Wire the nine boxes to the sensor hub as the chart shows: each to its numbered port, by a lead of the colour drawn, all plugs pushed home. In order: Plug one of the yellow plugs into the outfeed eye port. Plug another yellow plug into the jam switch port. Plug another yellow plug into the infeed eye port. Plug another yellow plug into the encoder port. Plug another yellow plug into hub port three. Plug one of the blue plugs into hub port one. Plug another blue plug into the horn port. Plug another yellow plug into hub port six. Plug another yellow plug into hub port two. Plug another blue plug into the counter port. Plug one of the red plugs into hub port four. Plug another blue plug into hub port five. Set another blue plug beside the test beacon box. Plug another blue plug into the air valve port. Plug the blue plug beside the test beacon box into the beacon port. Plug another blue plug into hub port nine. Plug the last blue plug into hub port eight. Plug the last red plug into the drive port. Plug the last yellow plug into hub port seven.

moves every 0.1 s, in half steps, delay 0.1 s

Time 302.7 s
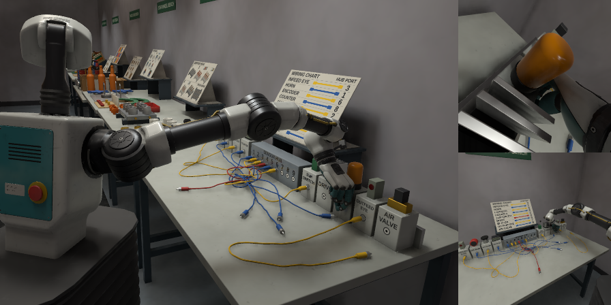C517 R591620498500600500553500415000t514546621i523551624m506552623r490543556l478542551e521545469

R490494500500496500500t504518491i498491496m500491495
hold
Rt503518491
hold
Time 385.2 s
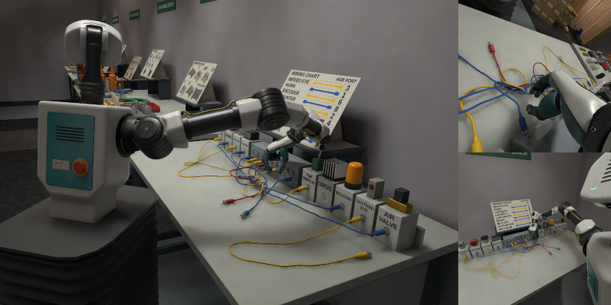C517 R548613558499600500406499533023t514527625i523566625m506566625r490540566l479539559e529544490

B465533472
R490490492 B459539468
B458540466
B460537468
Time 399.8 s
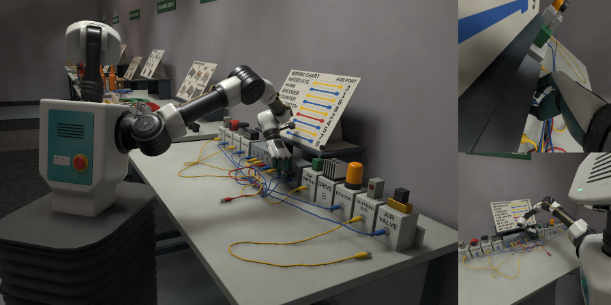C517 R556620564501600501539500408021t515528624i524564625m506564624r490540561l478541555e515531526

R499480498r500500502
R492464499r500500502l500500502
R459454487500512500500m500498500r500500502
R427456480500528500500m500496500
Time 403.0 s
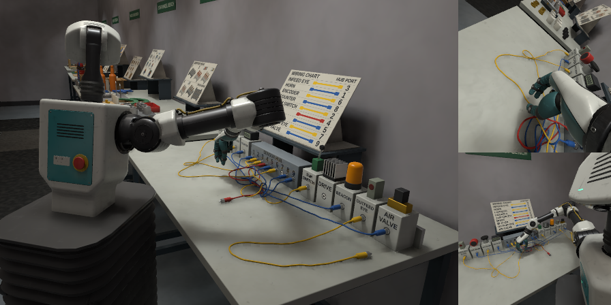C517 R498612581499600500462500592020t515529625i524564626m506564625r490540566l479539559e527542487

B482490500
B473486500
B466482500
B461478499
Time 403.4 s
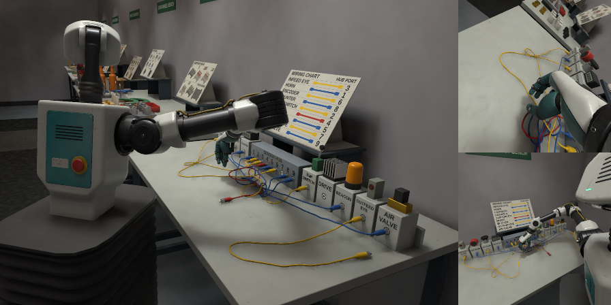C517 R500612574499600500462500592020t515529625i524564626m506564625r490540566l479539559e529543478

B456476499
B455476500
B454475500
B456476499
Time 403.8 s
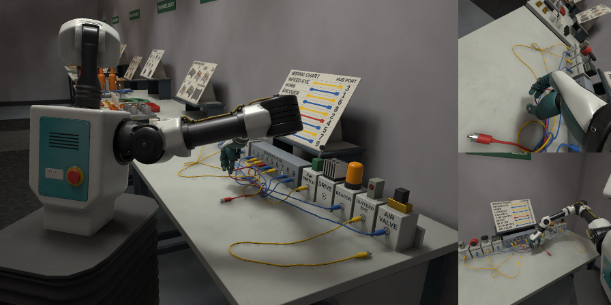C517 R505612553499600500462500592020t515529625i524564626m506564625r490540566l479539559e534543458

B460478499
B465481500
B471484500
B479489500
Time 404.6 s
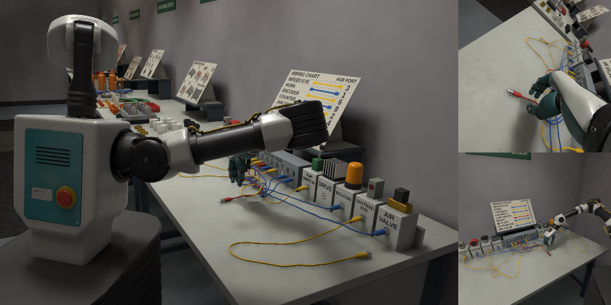C517 R512612526499600500462500592020t515529625i524564626m506564625r490540566l479539559e541542432

hold
hold
R484520501500494500500t500499500i500501500m500502500
R467548509502486499500
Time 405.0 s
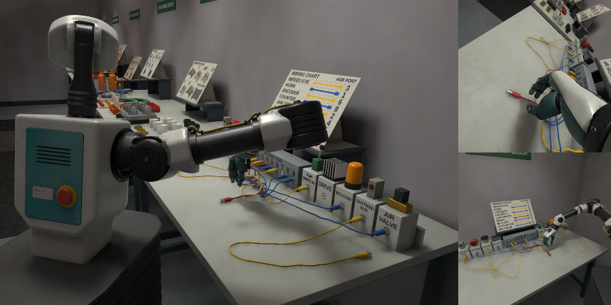C517 R512612527499600499462500592020t515529625i524564626m506564625r490540566l479539559e541542432

R456572511500482497500
R461574510502482499500
R475560506
R491536501
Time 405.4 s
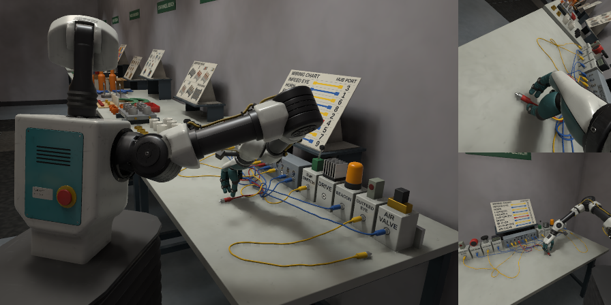C517 R505625529500600500452500588022t515528625i524565626m506566625r490540566l479539559e539537444

R499512498
R498502497
Rt500499500
hold
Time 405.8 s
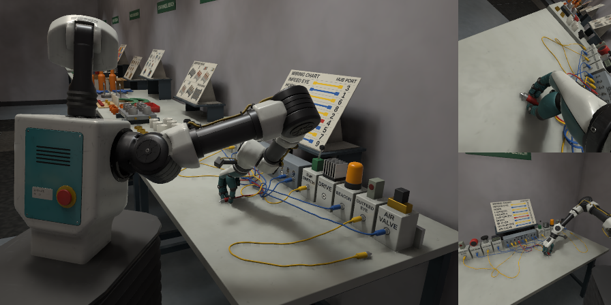C517 R504630529500600500451500587021t515529624i524565626m506566625r490540566l479539559e539538448

hold
R495500496t500504500i500495500m500496500
R492498496
Ri500494500m500496500
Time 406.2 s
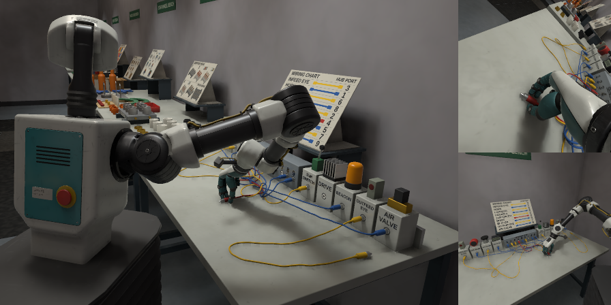C517 R504630529500600500451500587021t514528624i524564626m506565625r490540566l479539559e539537448

R495502496t501505500i500494500m500496500
Rt501505500i500494500m500496500
Rm500496500
Rt501501499i499500499m500495500
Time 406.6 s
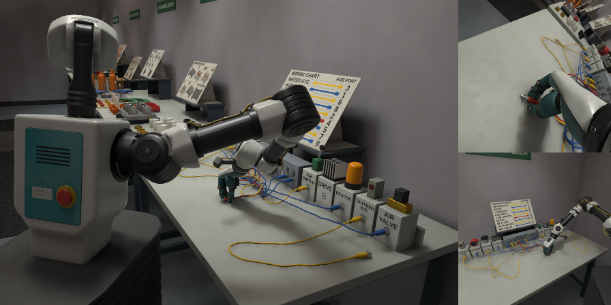C517 R504629529500600500451500587012t513531625i525557626m506559625r490540566l479539559e539537448

Rt502507498i499496498m500498499
Rt503515495i498492497m500496497r500500498l500500498
Rt503523492i498488496m500493495r500500497
Rt504524492m499492496r500500497l501500497
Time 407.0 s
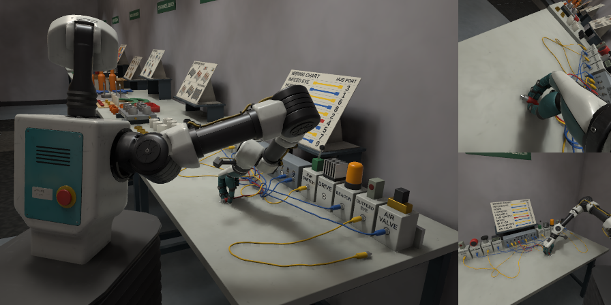C517 R504630529500600500451500587010t514531624i524556625m506558625r490540565l479539558e539537448

Ri497489496r500500497
R498494497r500500497l501501498
R498486497r500500497l500501498
R499470498m500491496r500500497l500500498
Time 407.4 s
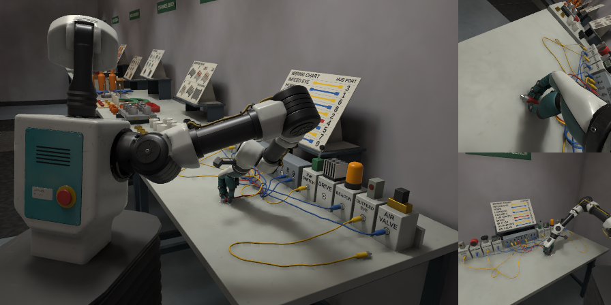C517 R504629529500600500451500587009t513533624i524556626m505558625r490540562l479540555e539537447

R496456498i498487495l500500498
R496448498r500501497l500501498
R498450497500498500500
R505462497500490500500
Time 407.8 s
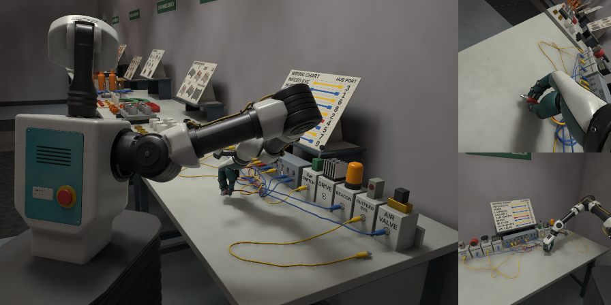C517 R504621529500600501451499587009t513533624i525556626m506558625r490541558l479541552e539536444

R513474494500478500500i497488496r500501499l500501499
R525486490497460500500
R537492486499444498500
R545494483500434500500i497488495r499501499
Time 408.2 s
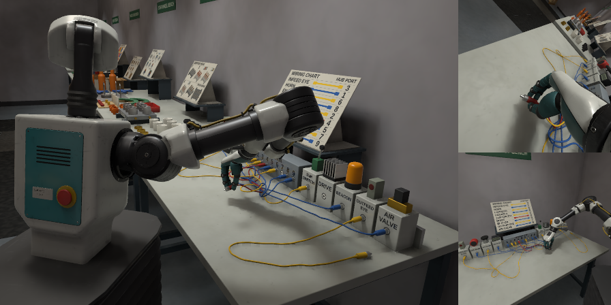C517 R508617527500600499434500575009t513533624i525556626m506558625r490542557l478542551e539537441

R547494484500428500500
R549494483500426500500
R549494483502424499500
R549496483502424499500
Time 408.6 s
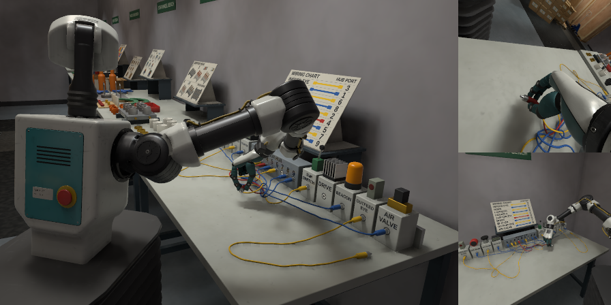C517 R517617525500600499409500540009t513533624i524556626m506558625r490542556l478542551e538534448

R549496483500424500500
R549496483499426498500
R549496483499426498500
R549494483499424498500
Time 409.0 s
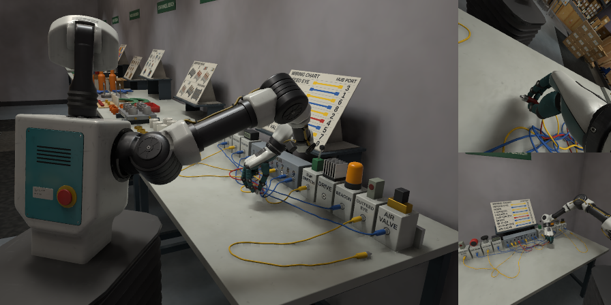C517 R528616521499600500402499483009t513533624i524556626m506558625r490542556l478542551e534532461

R548494481499424498500
R549496480500424497500
R549496480500424497500
R551496482499424496500
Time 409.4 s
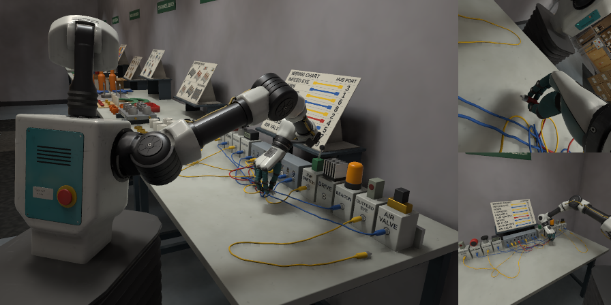C517 R537616519499600501420499440009t513533624i524556626m506558625r490542556l478542551e530532472

R551496482498424497500
R552496480498424497500
R549496480499424498500
R551494479500424497500
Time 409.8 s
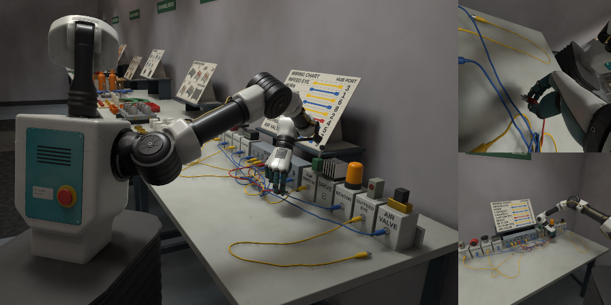C517 R549615515499600500467500406009t514533624i524556626m506557625r490542556l478542551e527532477

R549494480500424497500
R551492482500424497500
R551494482499424498500r500501500
R540494484499438498500i498493497
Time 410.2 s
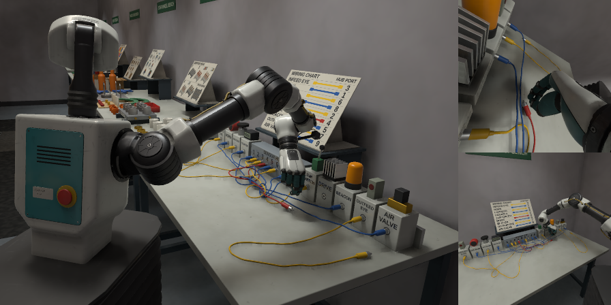C517 R560615512499600500519500402000t515544621i523551624m506551622r490542556l478542551e526529474

R525496490500458497500t500495503i500500501m501502503r500498510l501497508
R511496495500478497500t500496503
R503496498t500498503m501500503
R499496498500498500500t500502501m500498501l500500502
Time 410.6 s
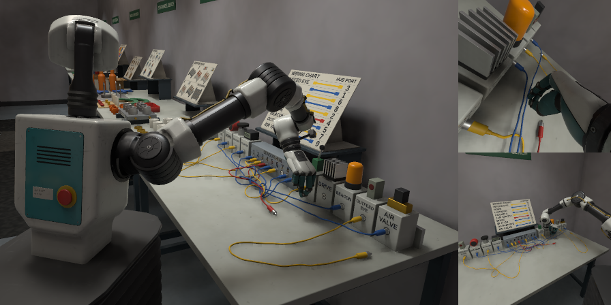C517 R565615510500600500544500410000t515541623i524552625m506553624r490540564l479539558e528526470

Rt500502500i500498500m500499500
Rt501511496i499494498m499495497r500500498l500500499
R494496499500504500500t501512495i498493497m499494497l500500498
R488496501500514500500t501504498i499500499m500501499
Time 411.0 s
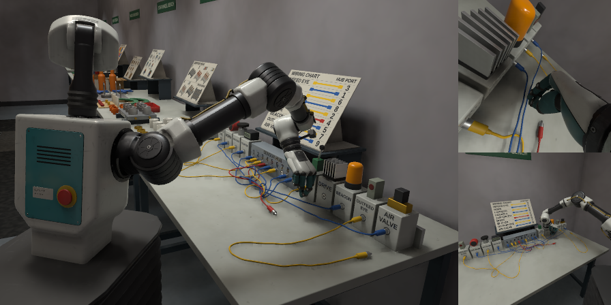C517 R565614510500600500545500410000t515543624i524550625m506551625r490541565l478539559e528526469

R478496503500530500500t500491500i500510500m500510500r500500501l501500501
R459494507502556499500t500485501i501514501m500514501r500500502
R444492510502576499500i500513500m500512501
R436492510500584500500i500507500l500500501
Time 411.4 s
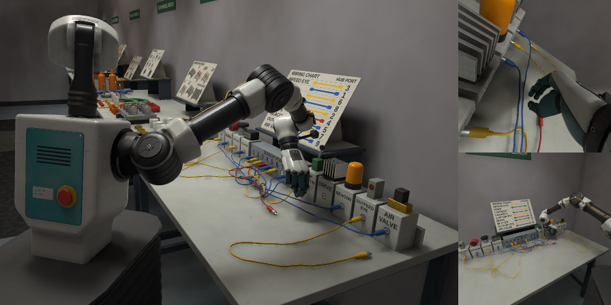C517 R559614511500600500518500402013t515533624i524561625m506562625r490540566l479539559e527527473

R436492510500586500500
R436492510500588500500
R436492510501586502500
R435492509501586502500
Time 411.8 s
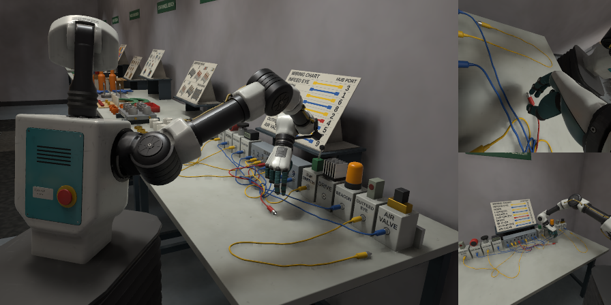C517 R548613514501600500465500406022t515528624i524565625m506566625r490540566l479539560e527530475

R441492510501580502500
R456492507501560502500
R471494503501538502500
R484496501501518502500
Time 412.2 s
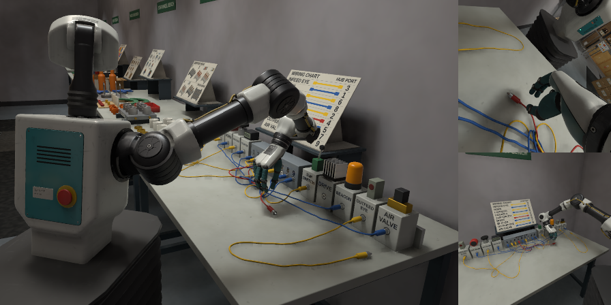C517 R537613516501600500421500439022t515528624i524565625m506566625r490540566l479539560e530530469

hold
hold
R499496498500500500500
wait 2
R505522487500504500500
